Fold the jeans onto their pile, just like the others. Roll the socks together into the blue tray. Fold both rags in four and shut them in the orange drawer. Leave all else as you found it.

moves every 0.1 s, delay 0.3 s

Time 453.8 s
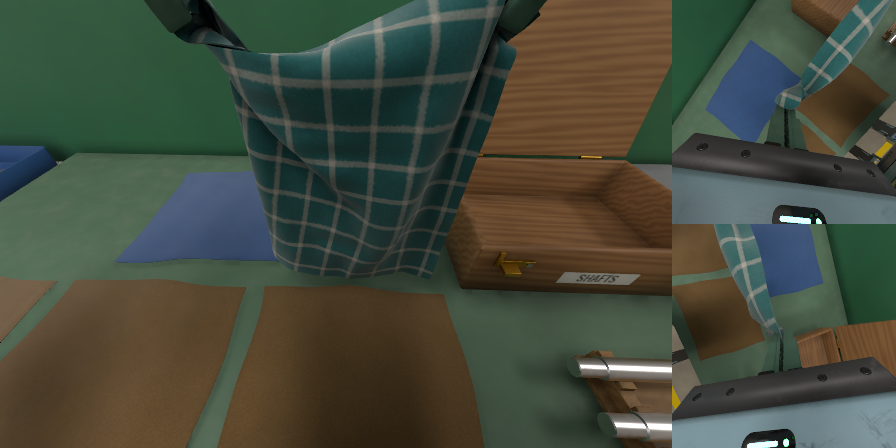C541 R533504320468587537512466593002e608505279 L470504321531588536547519414003e395500277 E500542

R500500498 L500500498494484494500
R501499498499500500500 L500499498494484494500
R501499498 L499499498494485493500
R500500498499499500500 L499499498494485493500
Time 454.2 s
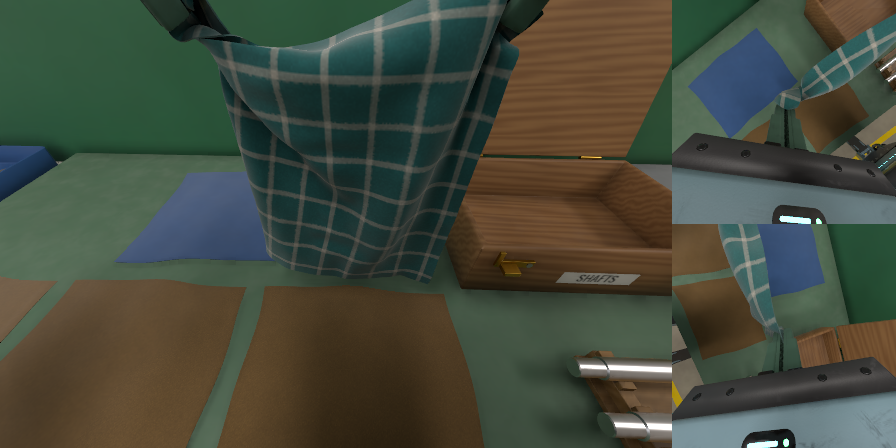C541 R533504319468588536512466593002e608504279 L470504320531588536567507426002e395499276 E500542

R499500498 L499500498493484494500
R500500498 L500500498493484494500e501503503
R500499497 L500500498494484494500
R500499497499500500500 L499500498494484494500
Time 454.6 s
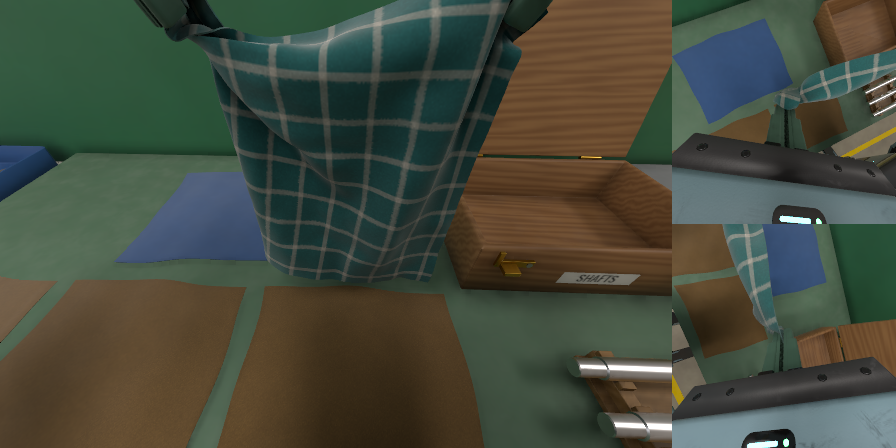C541 R533503319468588534512468594002e608504279 L470503319531589534582493443002e395498275 E500542

L499499497494485494500
R500499498 L499499497494485494500
R500499498 L499499498494484494500
R501500498499499500500 L499499498494484494500
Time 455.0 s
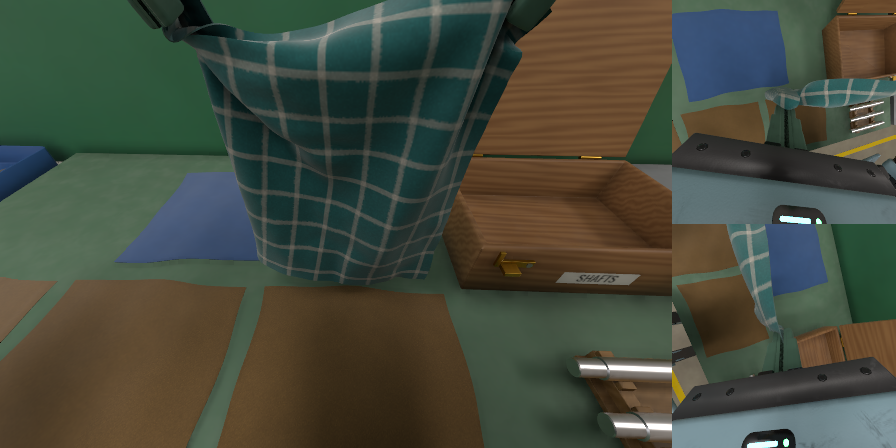C541 R533503318468589534512468594002e608504279 L470503318532589533592481465002e394499275 E500542

R500500498 L500499498494484494500
R500499498499500500500 L500499498494484494500e500502501
R500499498 L499499498494485494500e501504504
R500500498 L499500498494485495500
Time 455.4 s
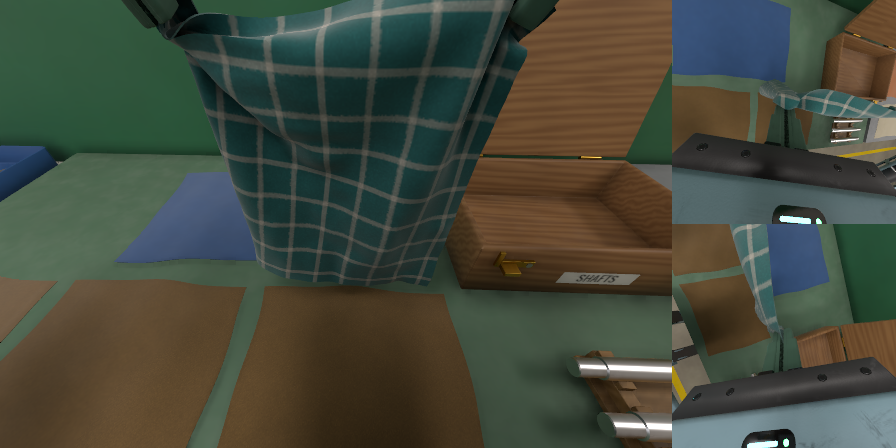C541 R534503317468589533511469595002e608504279 L469503317532589533595470489002e394498274 E500542

R500500498499499500500 L499500498494484495500
R500499497 L499500498494484495500
L499499498494484495500
R500500498 L499499498494485494500
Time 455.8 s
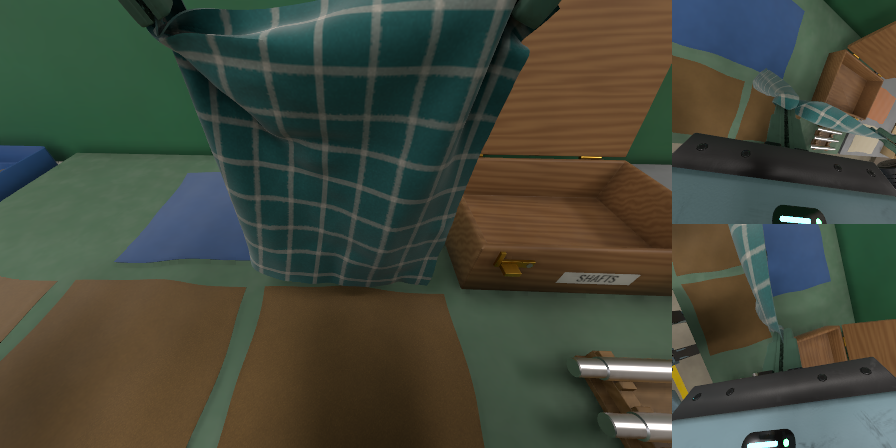C541 R534503316468589532511470595002e608504279 L469503316532589532592462514002e394498275 E500542

R500500498499500500500 L499499498494485494500
R501499498 L499500498494484495500
R500499498 L499500498494484495500e501500501
R500499498499500500500 L499500497493485495500e501505505
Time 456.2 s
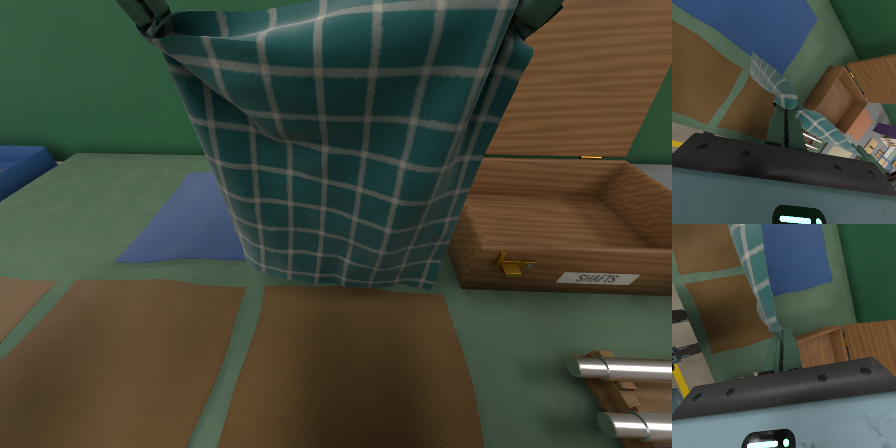C541 R534503315468589531511471595002e608504279 L469503315532589531582457538002e393498274 E500542

R500500498 L499500498493485495500
R500500498 L499499498494484495500
R500500497 L499499498494484495500
R500499497499499500500 L498499497494484495500
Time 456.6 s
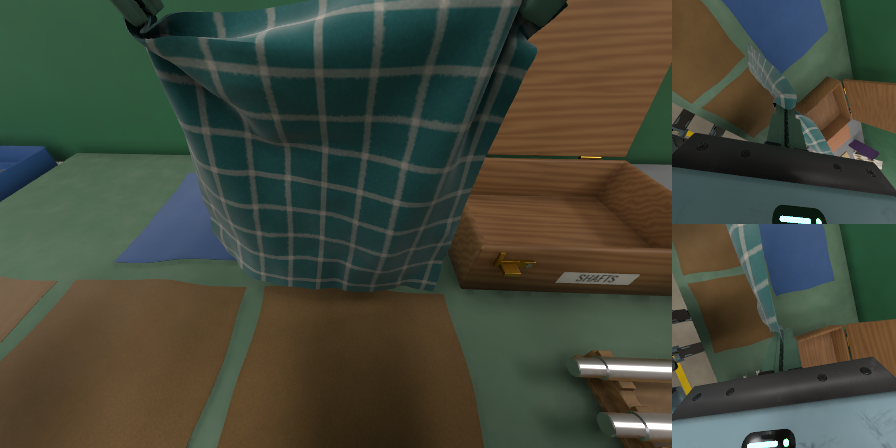C541 R534502314468590530511472595002e608503279 L468503314532590529567457560002e394498275 E500542

R500499498 L498499498494485495500
R500499498 L499499498494485495500
L499500498494484495500
R501499498499500500500 L499500498494484495500e499502500
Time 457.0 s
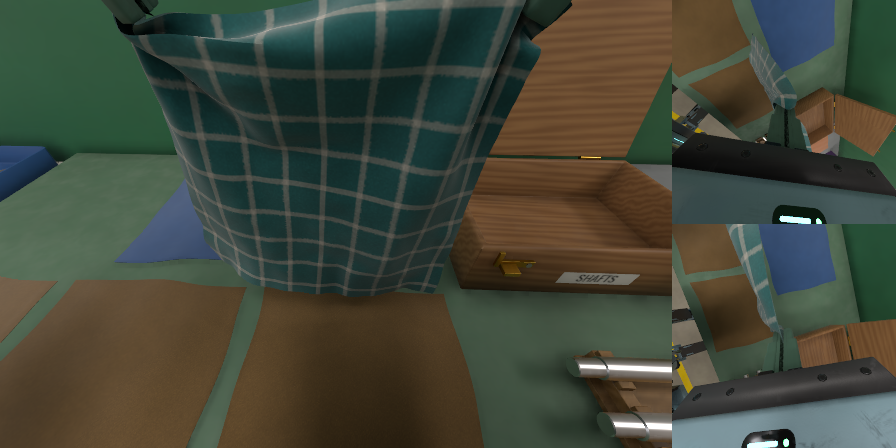C541 R534502313467590529510473596002e608503279 L468502313532590529548458577002e393498273 E500542

R500500497e501497497 L499499498494485494500e500505504
R500500498 L499499498494485494500
R500499498 L499499498494485495500
L499500498496491497500
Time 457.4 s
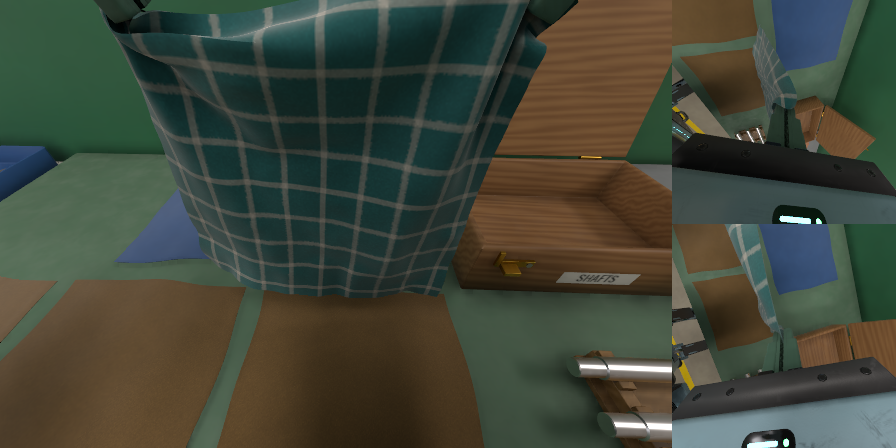C541 R534502312467590528510474596002e608503278 L467502312533590528525463590002e392498273 E500542

hold
L500500501500499500500
L500500501
hold
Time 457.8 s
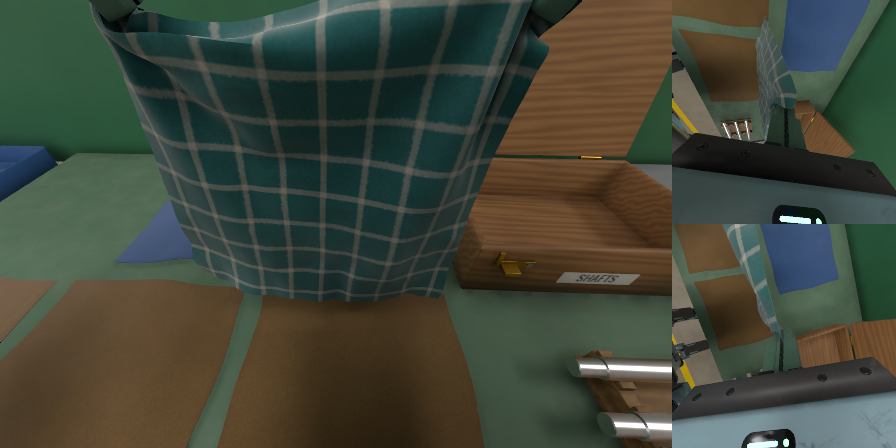C541 R534502311467590528510474596002e609502278 L467502312533590527511468594002e392498273 E500542

hold
hold
hold
hold
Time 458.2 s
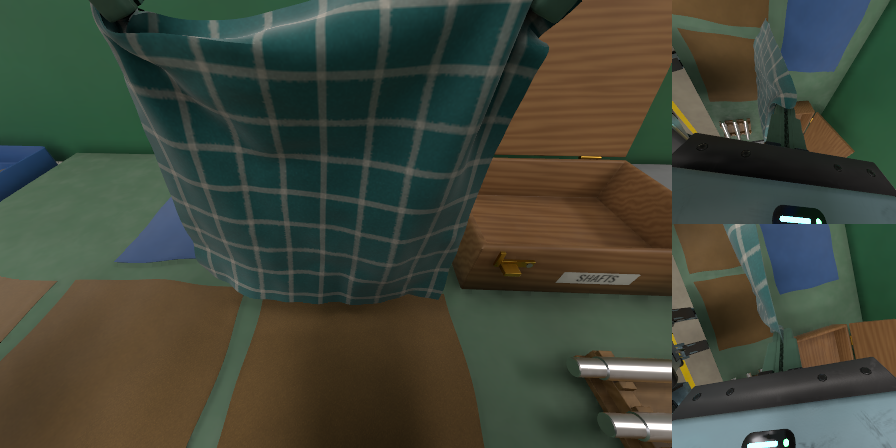C541 R534502311467590528510474596002e609502278 L467502312533590528510467594002e392498273 E500542

hold
hold
hold
hold
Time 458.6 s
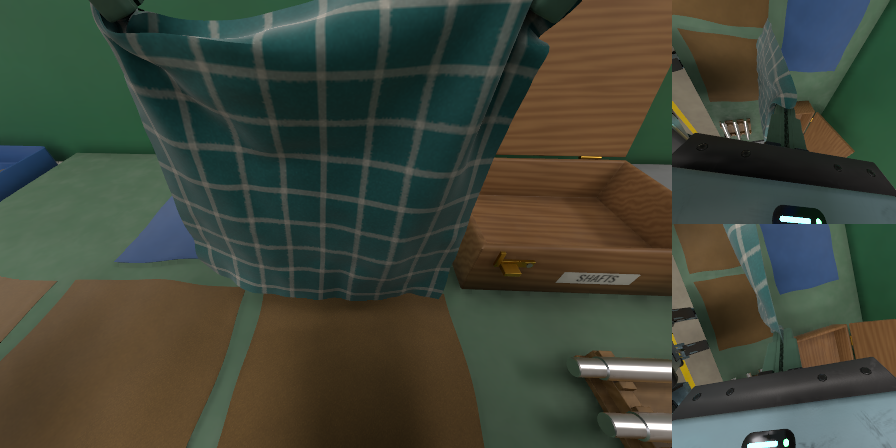C541 R534502311467590528510474596002e609502278 L467502312533590528510467594002e392498273 E500542

hold
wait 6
R503498499499499500500 L499497499499500500500
R505495498498499500500 L497495498
R506494498 L497494498499501500500
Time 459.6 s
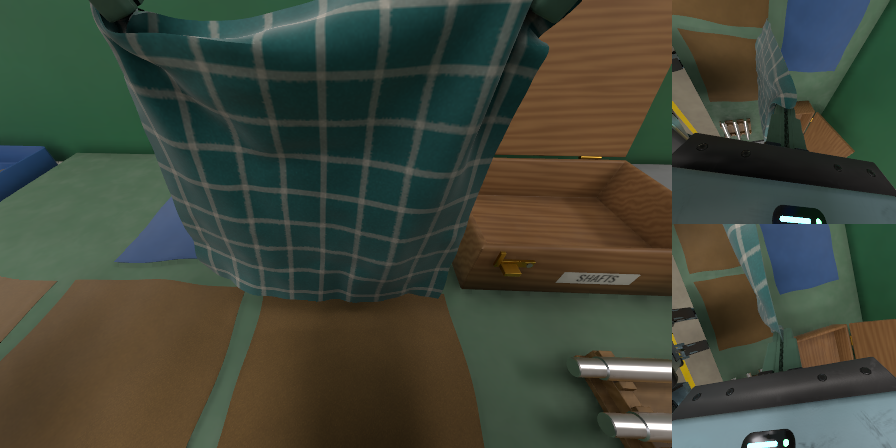C541 R534502311467590528510474596002e609502278 L467502312533590528510467594002e392498273 E500542

R506494498499500500500 L497494498498501500500
R507494498498499500500 L497494498
R506494498 L497495498
R504497499 L498497499499500500500
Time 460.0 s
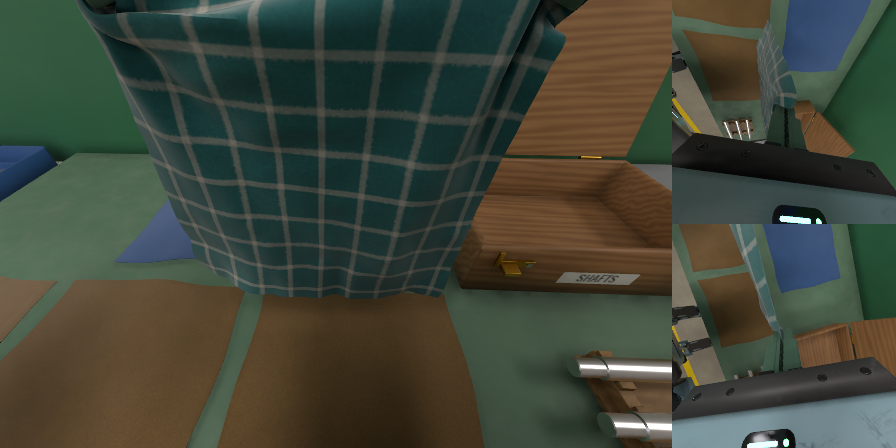C541 R536499311467591526509476597002e609502277 L466499311533591525511469595002e392497273 E500542

hold
hold
L500500500500500501500
hold
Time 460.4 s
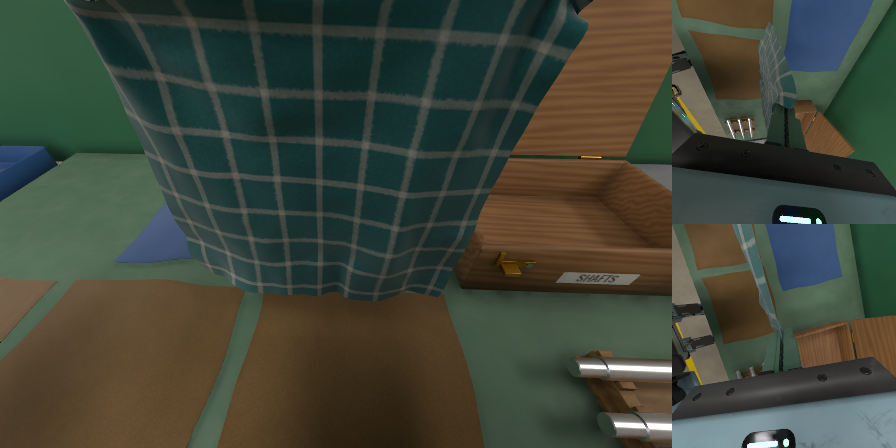C541 R538498310467591524508477597002e609501277 L465498310534591524511471595002e393497272 E500542

hold
hold
hold
B498502500
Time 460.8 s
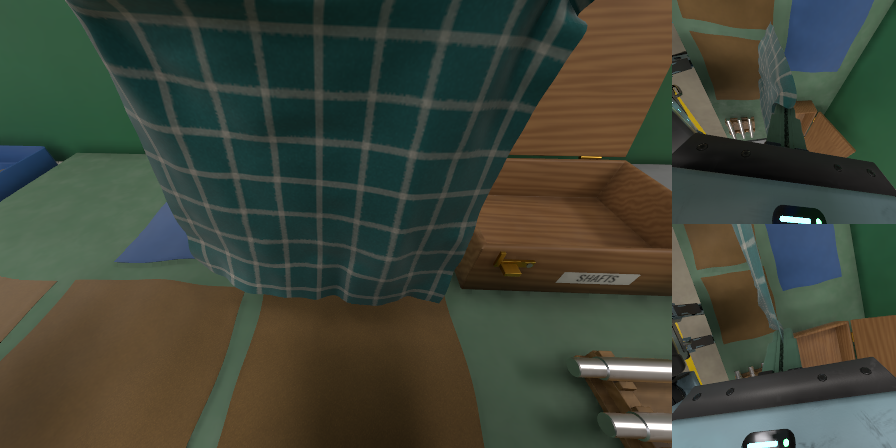C541 R538498310467591525508477597002e609501277 L465498310533591524511471595002e393496272 E500542

B496505500
B495508500
B493512500
B491515500
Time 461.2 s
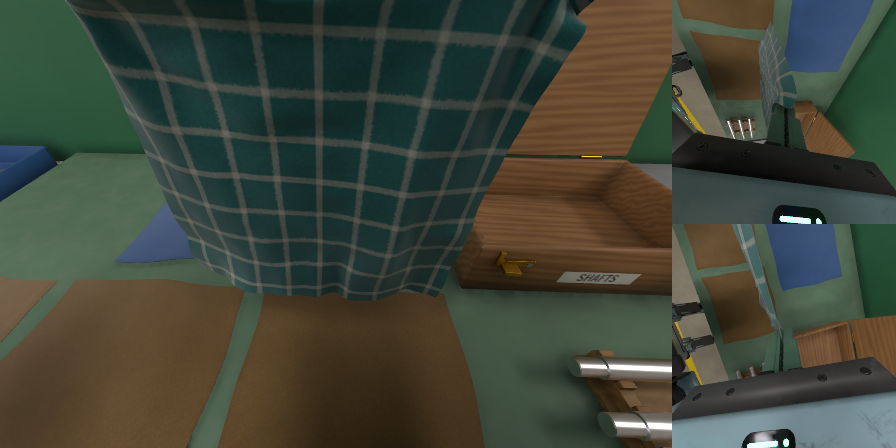C541 R538498310467591524508477597002e609501276 L465498310533591524512471595002e393496272 E500542

B489517500
B487520500
R500499499 B485523501
B484525501
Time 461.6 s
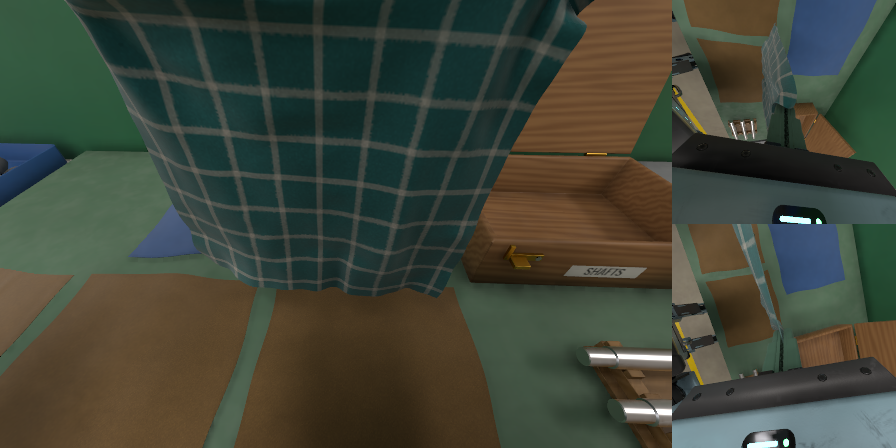C541 R538498310467591524508477597002e609501277 L465498310533591524511471595002e393496272 E500542

B482527500
B481530500
B480532500
B479534501
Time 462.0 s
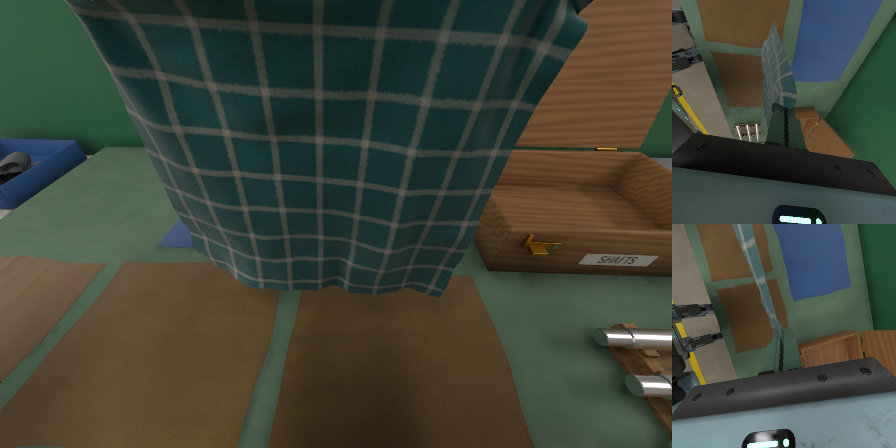C541 R538498310467591524508477597002e609501276 L465498310533591524511471595002e393496272 E500542

B477535500
B476536500
B476538500
B475539501
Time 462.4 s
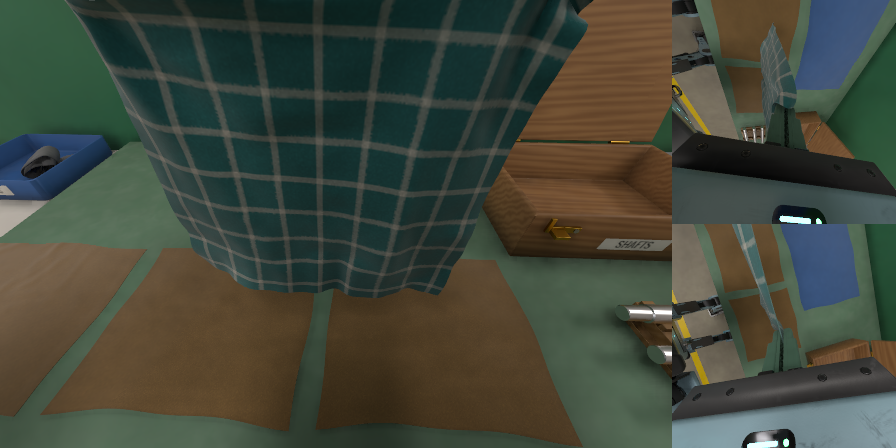C541 R538498310467591524508477597002e609501276 L465498310533591524511471595002e393496272 E500542

B475539501
B474540501
B474540500
B474540500
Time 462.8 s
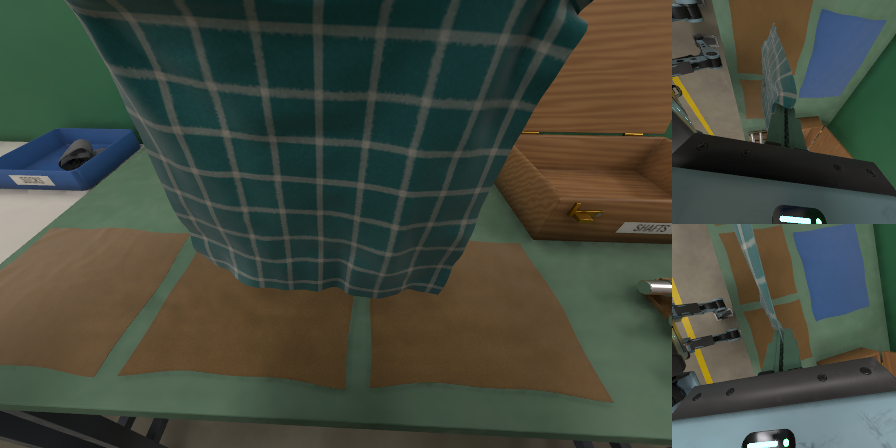C541 R538498310467591524508477597002e609501277 L465498310533591524511471595002e393496272 E500542

B475539500
B475539501
B476538501
B476538500
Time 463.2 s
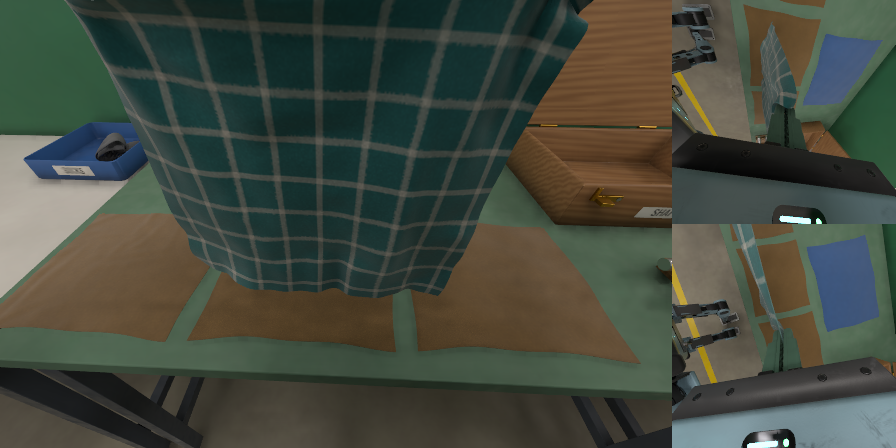C541 R538498310467591525508477597002e609501277 L465498310533591524511471595002e393496273 E500542

B477536500
B478534500
B479533501
B480531501
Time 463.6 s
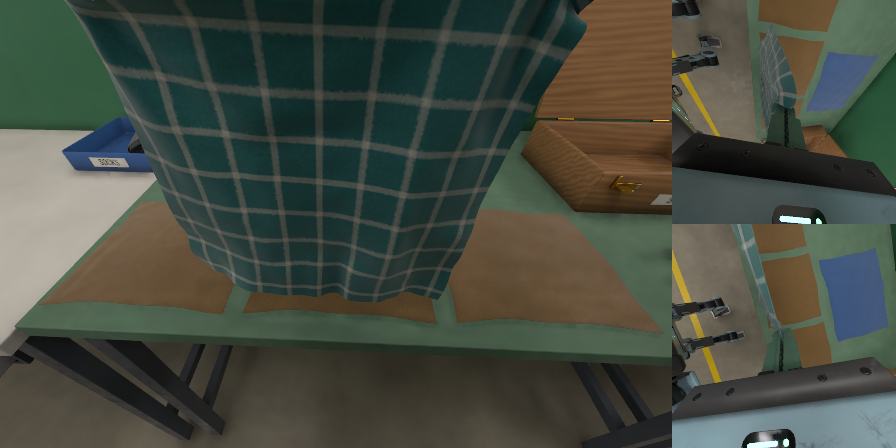C541 R538498310467591525508477597002e609501277 L465498310533591524511471595002e393496273 E500542

B481529500
B483526500
B485524500
B486521501
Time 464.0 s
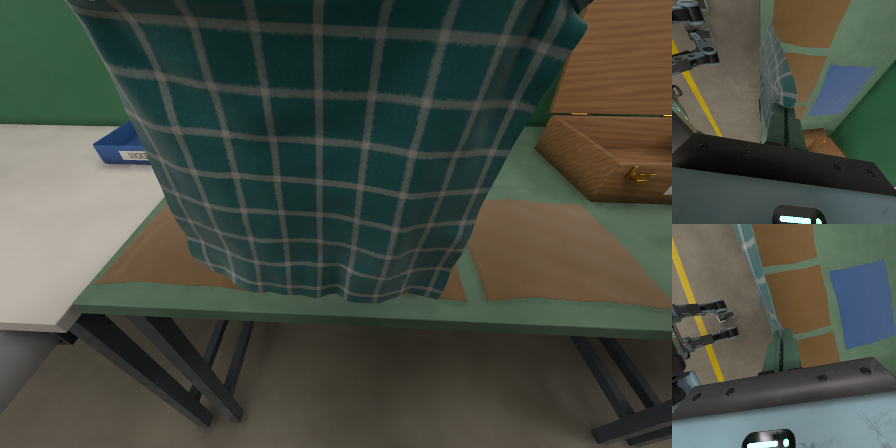C541 R538498310467591525508477597002e609501277 L465498310533591524511471595002e393496273 E500542

B488519500
B490516500
B492513500
B494510500
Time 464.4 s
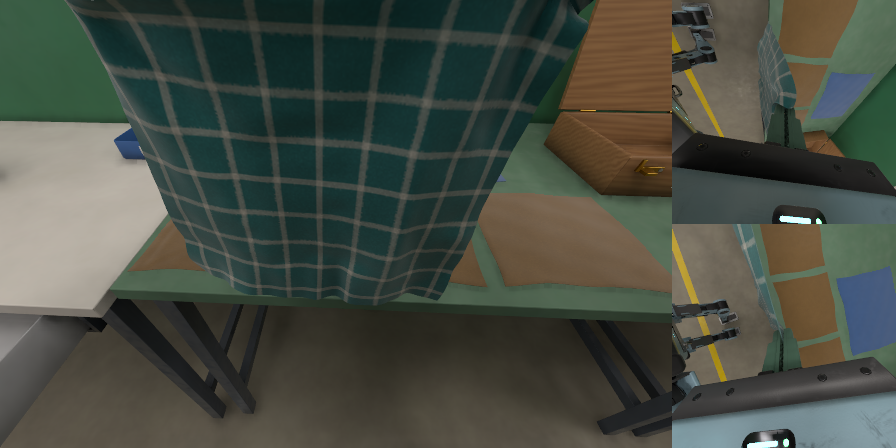C541 R538498310467591525508477597002e609501277 L465498310533591524511471595002e393496273 E500542

B496507500
B498503500
hold
B500502500
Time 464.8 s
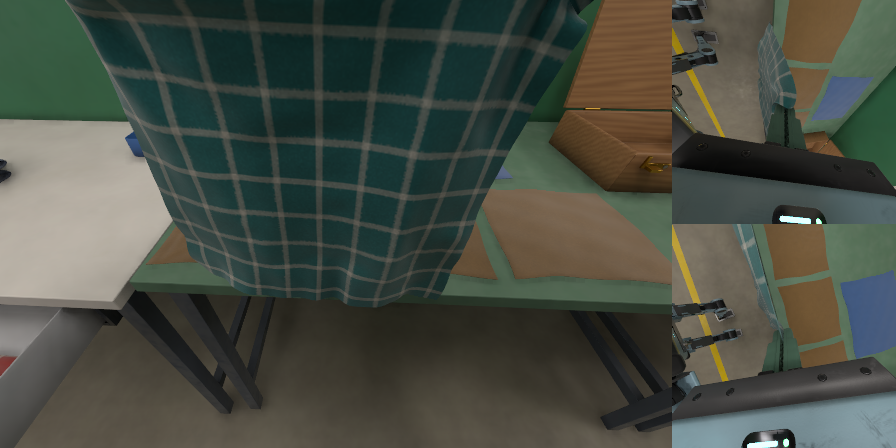C541 R538498310467591525508477597002e609501277 L465498310533591524511471595002e393496273 E500542

B500505500
B500507500
B499510500
B499512500
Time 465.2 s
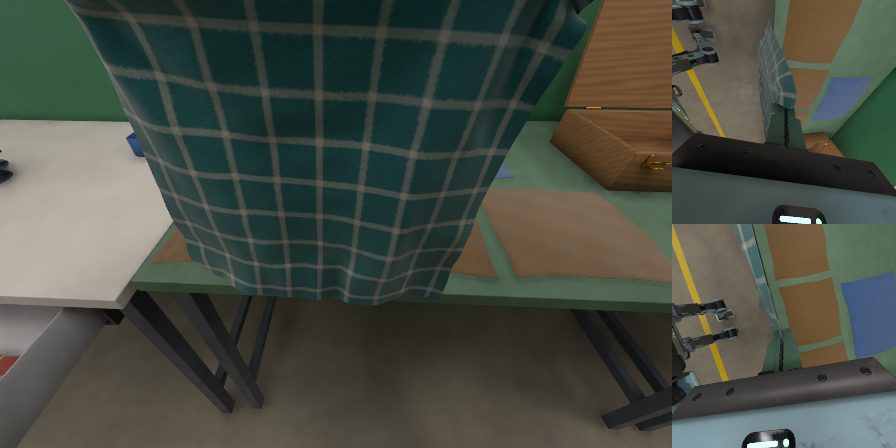C541 R538498310467591524508477597002e609501277 L465498310533591524512471595002e392496272 E500542

B500514500
B500516500
B500518500
B500521500
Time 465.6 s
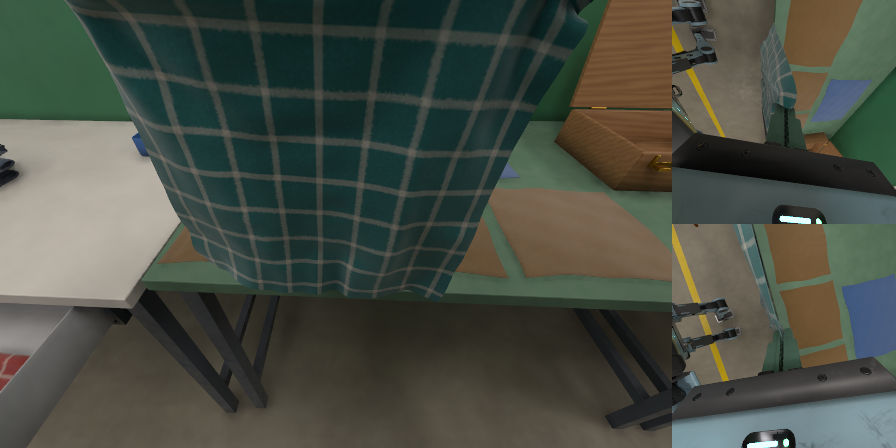C541 R538498310467591525508477597002e609501277 L465498310533591524511471595002e393496273 E500542

B500523500
B500524500
B500526500
B500528500
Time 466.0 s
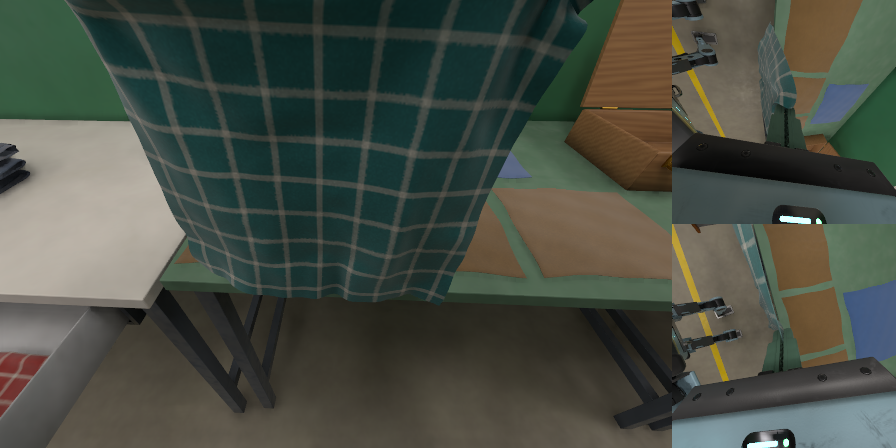C541 R538498310467591525508477597002e609501277 L465498310533591524511471595002e393496272 E500542

B500530500
B500532500
B500533500
B500534500
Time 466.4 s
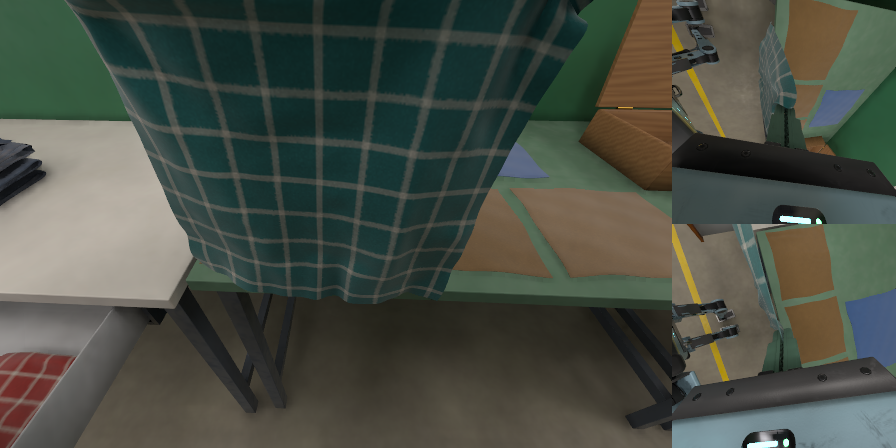C541 R538498310467591525508477597002e609501277 L465498310533591524511471595002e393496272 E500542

B500535500
B500537500
B500538500
B500539500
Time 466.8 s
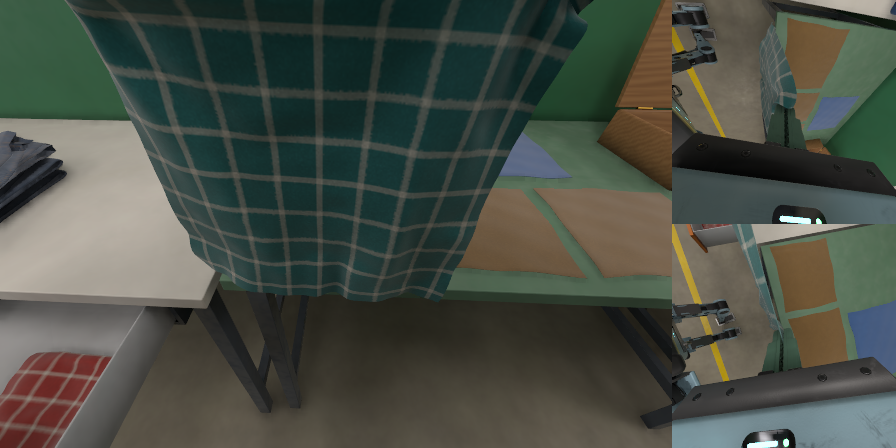C541 R538498310467591525508477597002e609501277 L465498310533591524511471595002e393496272 E500542

B500539500
B500540500
B500540500
B500540500
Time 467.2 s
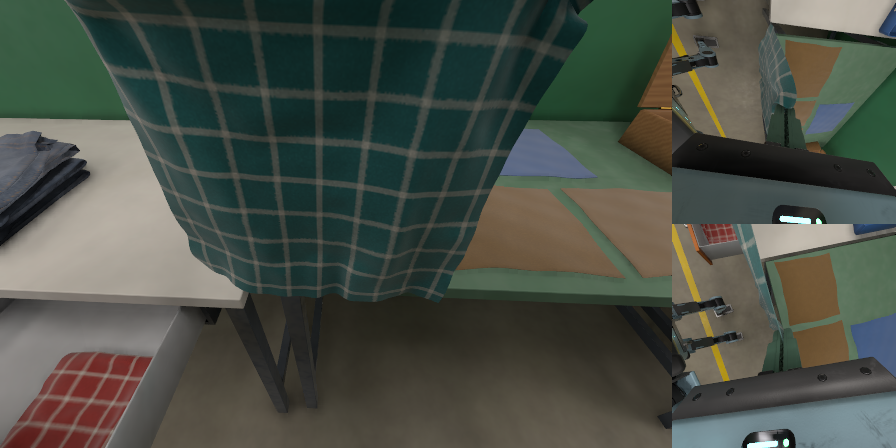C541 R538498310467591525508477597002e609501277 L465498310533591524511471595002e393496272 E500542

B500541500
B500541500
B500541500
B500541500
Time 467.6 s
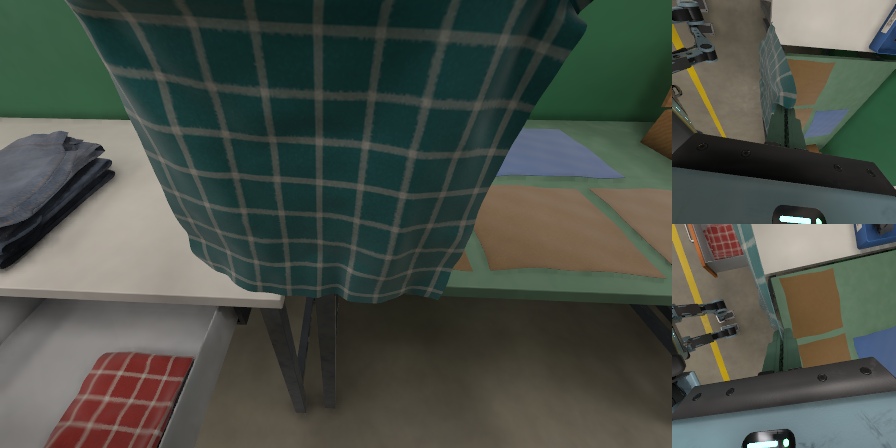C541 R538498310467591525508477597002e609501277 L465498310533591524511471595002e393496272 E500542

B500540500
B500539500
B500539500
B500539500
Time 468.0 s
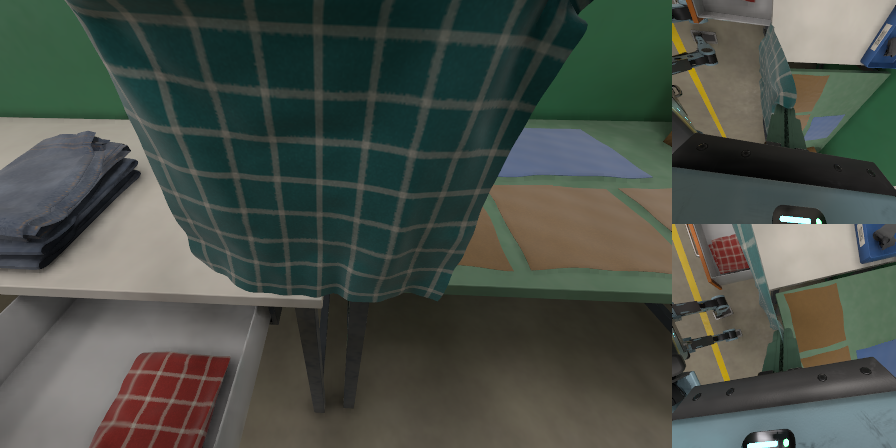C541 R538498310467591525508477597002e609501277 L465498310533591524511471595002e393496272 E500542

B500538500
B500536501
B500535500
B500533500
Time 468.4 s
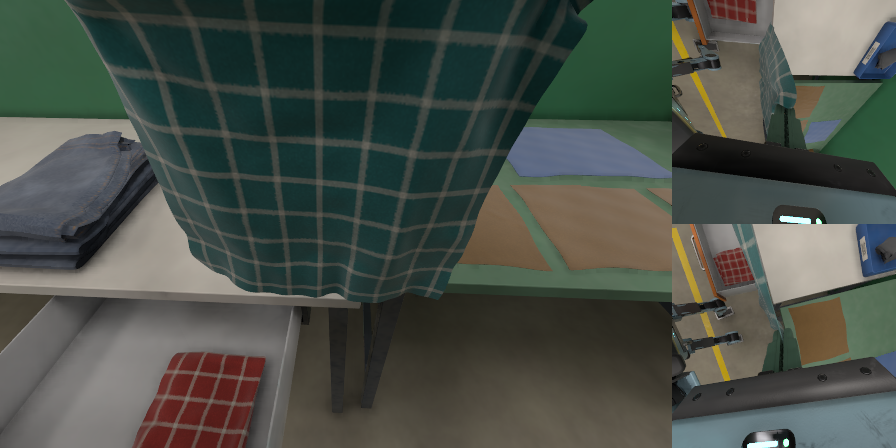C541 R538498310467591525508477597002e609501277 L465498310533591524511471595002e393496272 E500542

B500532500
B500531500
B500530500
B500528500
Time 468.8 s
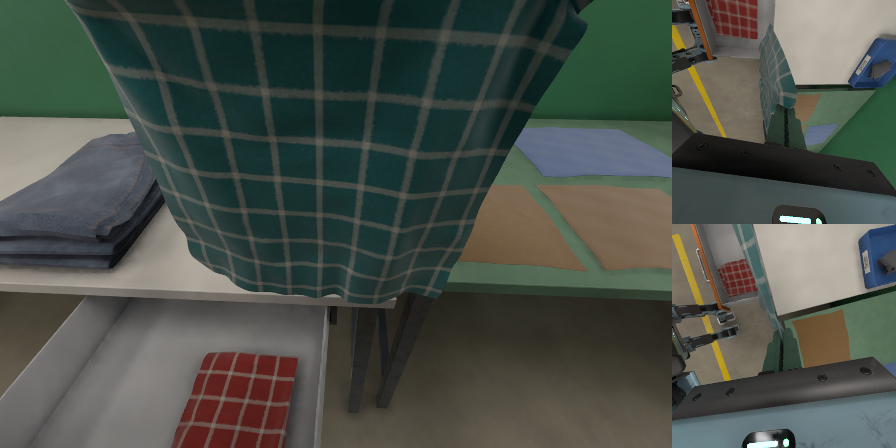C541 R538498310467591525508477597002e609501277 L465498310533591524511471595002e393496272 E500542

B500525500
B500523500
B500522500
B500520500
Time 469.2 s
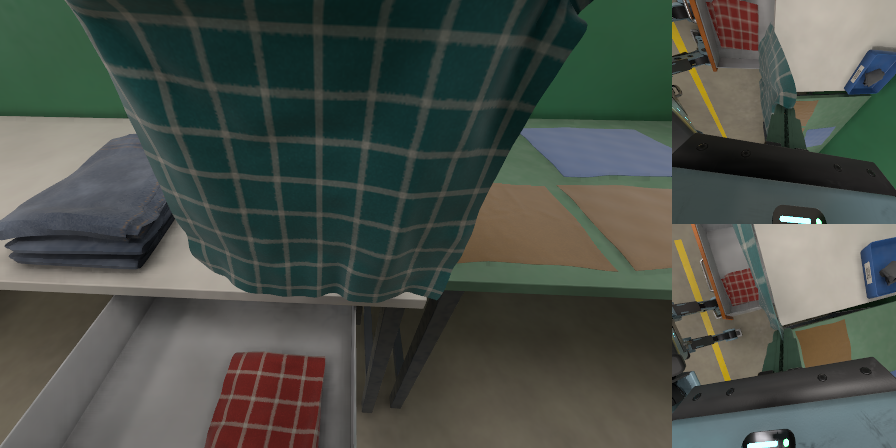C541 R538498310467591525508477597002e609501277 L465498310533591524511471595002e393496272 E500542

B500518500
B500515500
B500513500
B500511500
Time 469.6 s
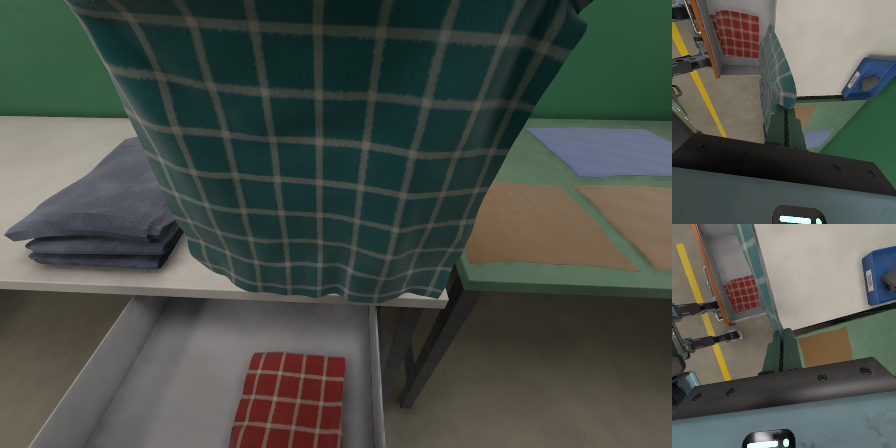C541 R538498310467591525508477597002e609501277 L465498310533591524511471595002e393496272 E500542

B500508500
B500506500
hold
hold
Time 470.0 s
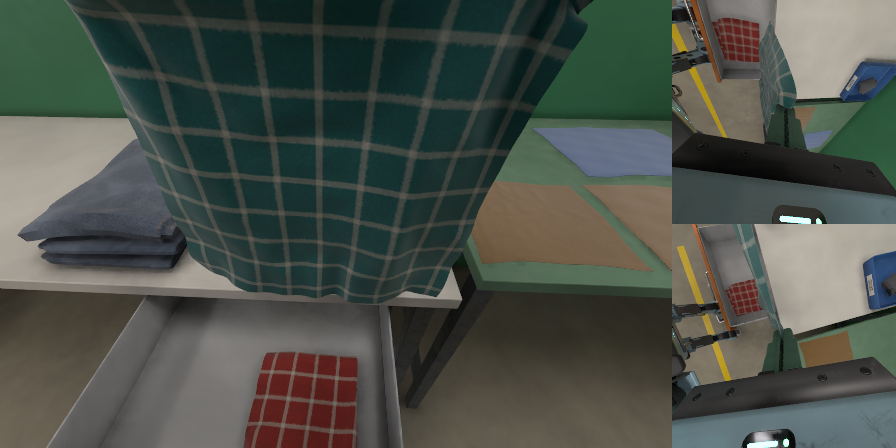C541 R538498310467591525508477597002e609501277 L465498310533591524511471595002e393496272 E500542

hold
hold
hold
hold
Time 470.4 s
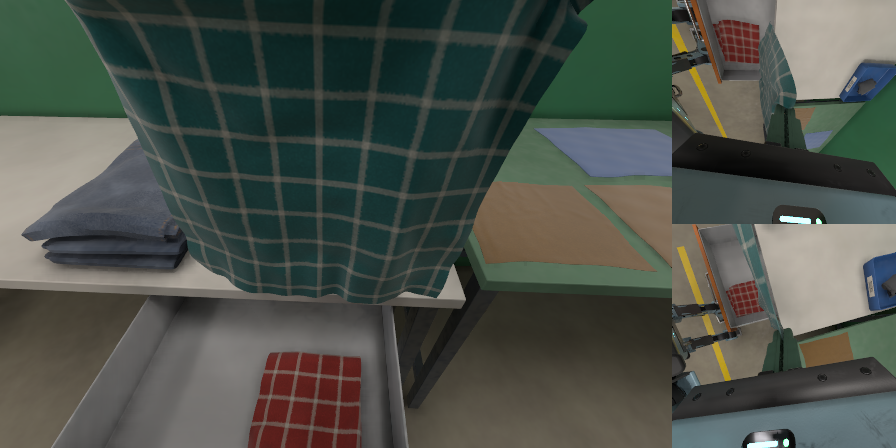C541 R538498310467591525508477597002e609501277 L465498310533591524511471595002e393496272 E500542

R500500500
hold
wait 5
R498510491499500500500 L497510490499500500500
R496521482497499500500 L495521482498501500500
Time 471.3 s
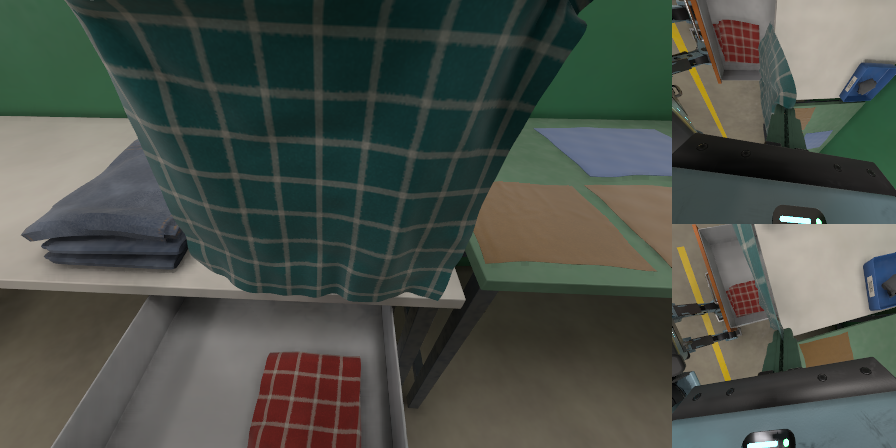C541 R538498310467591525508477597002e609501277 L465498310533591524511471595002e393496272 E500542

R495525480497499500500 L493525480497501500500
R496525484496499500500 L494525484496501500500
R498526489496499500500 L496526489496501500500
R499526494496498501500 L497526494497502500500
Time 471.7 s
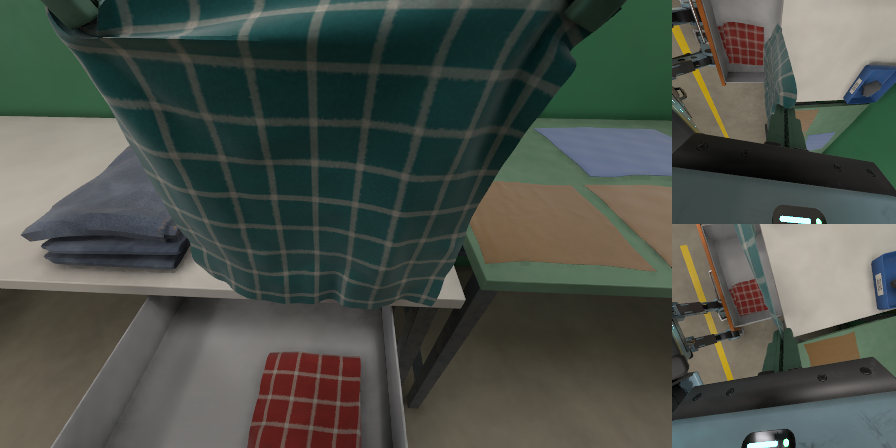C541 R536505305467592522508479598002e612505276 L463505305533592522512473595002e388500271 E500542

R500528499 L498528499497502500500
R501529503497499500500 L498529503497501500500
R501527507e507514501 L499527508
R501523511498499500500e504510501 L499523512498501501500
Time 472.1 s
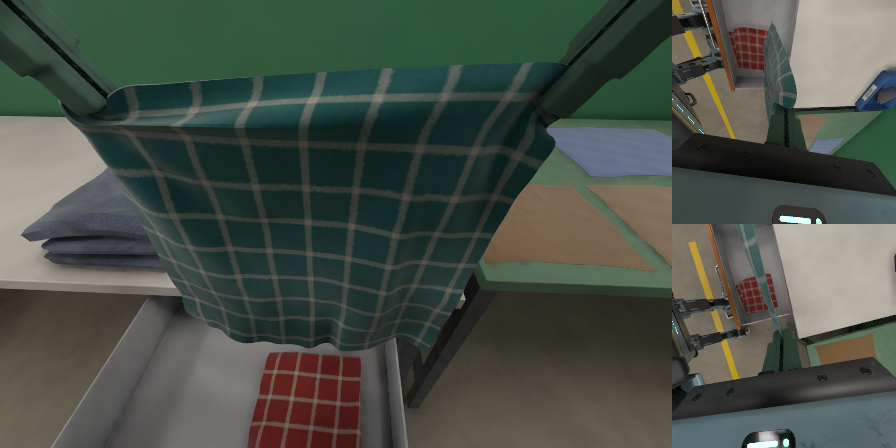C541 R536516302466592517506484598002e616511277 L462516302534592517514477596002e383507270 E500542

R501516517 L499516517
R501509523 L500509522500500500500
R501506530 L500505529
R501504535501501500500 L499504535
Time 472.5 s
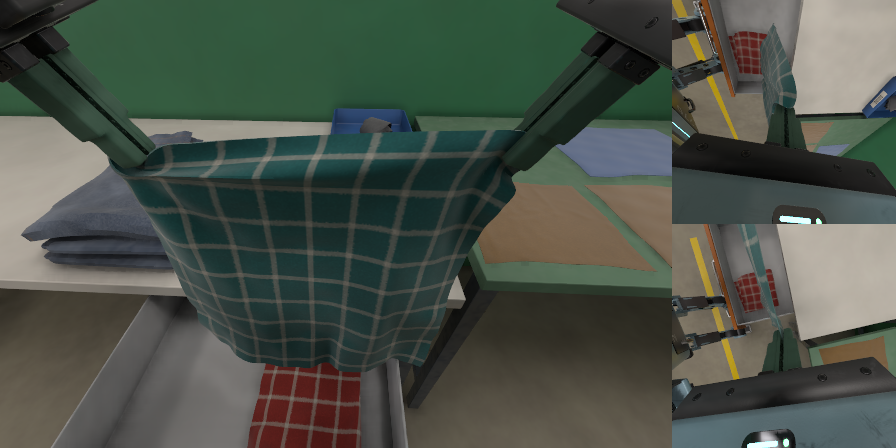C541 R536526306466593514505487599002e617516278 L462526307534593514515480597002e382512272 E500542

R501504540 L499504540e513500512
R502504542 L500504542501499501500
R502504541 L500504541
R501505539502500500500 L500505539
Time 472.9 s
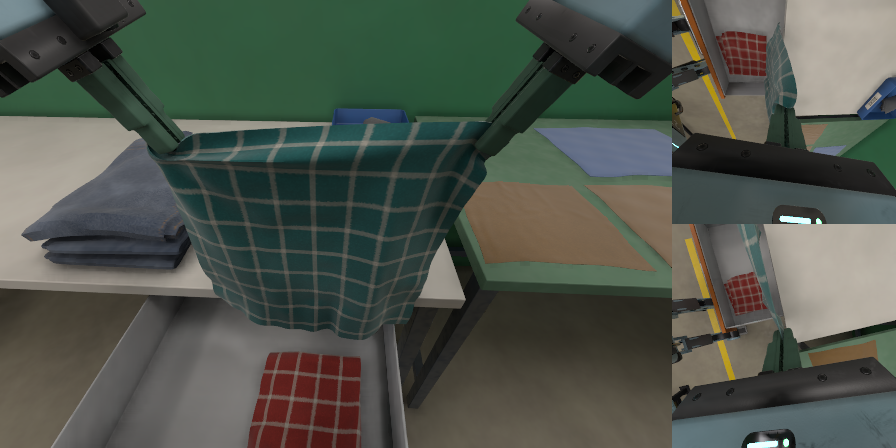C541 R536528320466593515505486599002e613518282 L462528321534593514515480597002e386513277 E500542

R501508537503501500500 L499508537503499500500
R501509535504502500500e490501507 L499510535504499500500
R501511534504502499500e491502506 L499512534505498501500
R501513533505502500500e491503507 L500513534505498501500
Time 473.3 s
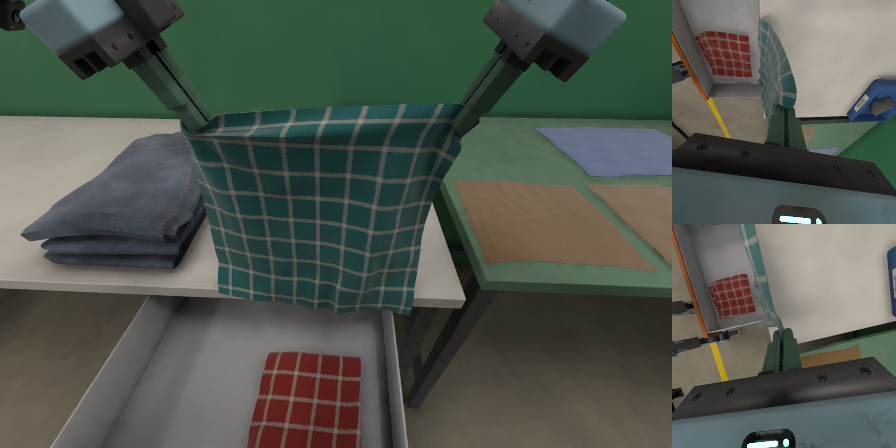C541 R536530337466593516506485599002e607519287 L462530337534593516514478597002e392514283 E500542

R502516533505502500500 L499516533504499500500
R502517533504501500500 L499517533504499500500
R501517533504501500500 L499516533505498500500
R501518533505502500500 L499517533505498501500
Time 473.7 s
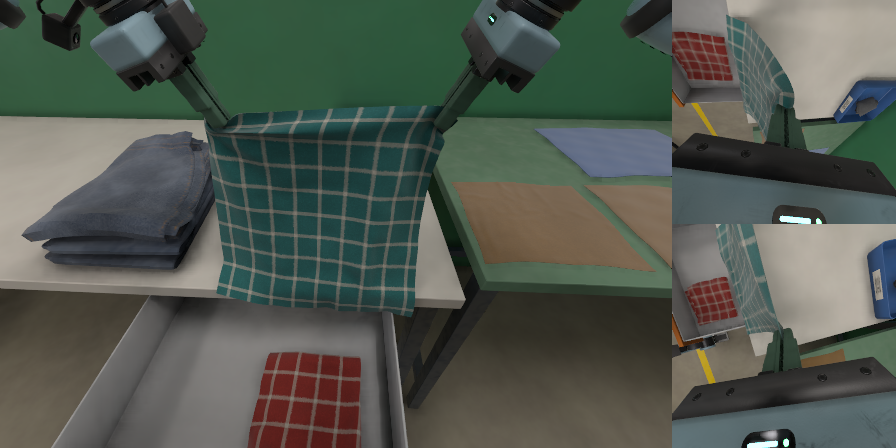C541 R536536351467592522508479597002e603521290 L462536351534592522513473595002e397516287 E500542

R502518534506502499500 L499518533505498501500
R502517534506502499500 L500518534506498501500
R502518535507503500500 L499518535507497500500
R501518536507503500500 L499518536507497500500
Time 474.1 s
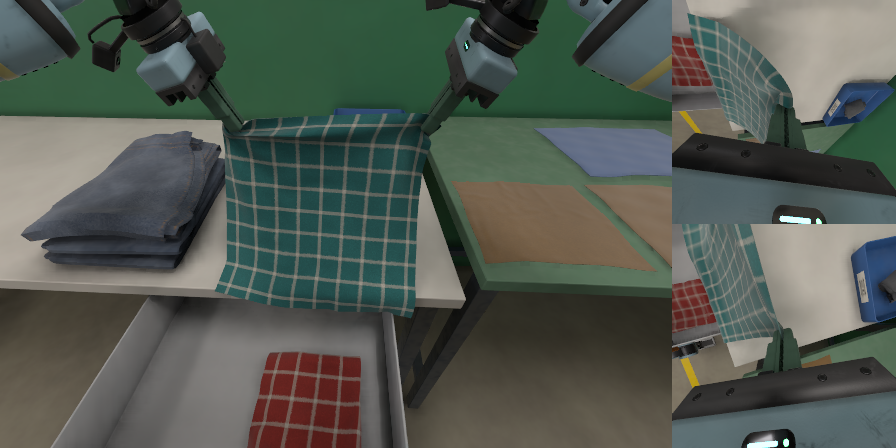C541 R536543365467590528510473596002e598525293 L462543365533590528510467594002e402520291 E500542

R501518535507503500500 L500518535507498500500
R501518534507502500500 L499518534507498501500
R502518531507502500500 L499517532507497501500
R502517529507503500500 L499516530507497500500
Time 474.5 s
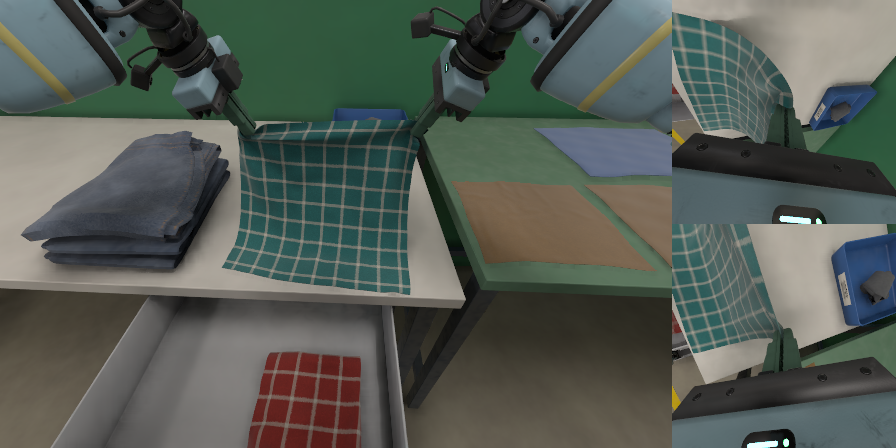C541 R536550379468587537513465593002e592528297 L462550379532587537507458591002e408524295 E500542

R502516527506503499500 L499516526506498500500
R501515524505502499500 L499515524505498501500
R502514522505502500500 L499515523505498501500
R502514521506502500500 L499514521505498500500
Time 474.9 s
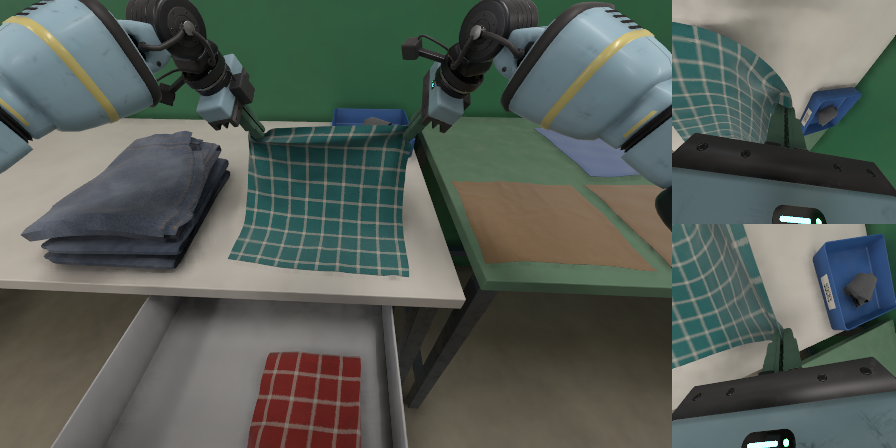C541 R536558392470584546516457589002e586532299 L462557392531583546504451587002e415529298 E500542

R501513519506502500500 L499513519505498500500
R501511517505502500500 L499512516505498500500
R501507510 L499507510
R501503504
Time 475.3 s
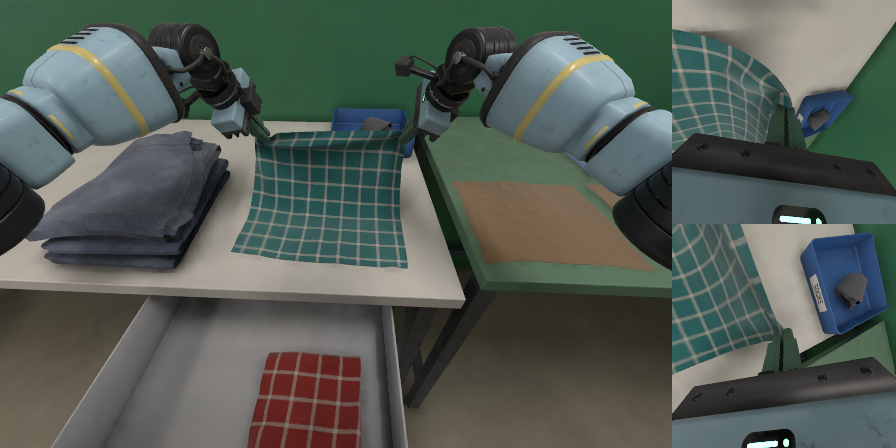C541 R536564400471580552518451585002e580535301 L462564401530580552502445584002e421533300 E500542

hold
hold
hold
R502503494500502500500 L500503499500502502500
